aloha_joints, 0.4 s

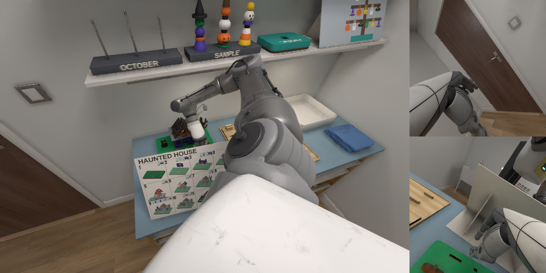R joints 44 79 -75 91 120 -87 -128, 382 -515 920, -16 -1 -99, -77 63 12, 7, tips 16 33 135, 16 68 135, 7 46 79, -11 44 71. L joints -10 52 -20 132 -7 -50 57, 520 354 1042, 46 0 -89, -89 1 -46, 104, tips 9 10 133, 25 -112 135, 6 -113 135, -11 -113 131. Torso joints 872. Base. Head -58 47. Camera 96 -69 1570, 36 -58 -73, -85 -53 0
[-0.182, 0.907, -0.342, 2.312, -0.127, -0.865, 1.002, 1.00, 0.009, 0.010, 0.133, 0.025, -0.112, 0.135, 0.006, -0.113, 0.135, -0.011, -0.113, 0.131, 0.766, 1.374, -1.304, 1.580, 2.089, -1.513, -2.237, 0.07, 0.016, 0.033, 0.135, 0.016, 0.068, 0.135, 0.007, 0.046, 0.079, -0.011, 0.044, 0.071, 0.872, 0.000, 0.000, 0.000, -1.014, 0.821]

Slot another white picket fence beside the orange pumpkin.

[-0.180, 0.907, -0.343, 2.310, -0.127, -0.866, 1.001, 1.00, 0.009, 0.010, 0.133, 0.025, -0.112, 0.135, 0.006, -0.113, 0.135, -0.011, -0.113, 0.131, 0.623, 1.545, -1.281, 1.602, 2.113, -1.444, -2.465, 0.07, 0.016, 0.034, 0.135, 0.016, 0.067, 0.135, 0.007, 0.047, 0.080, -0.011, 0.044, 0.070, 0.872, 0.000, 0.000, 0.000, -1.013, 0.821]
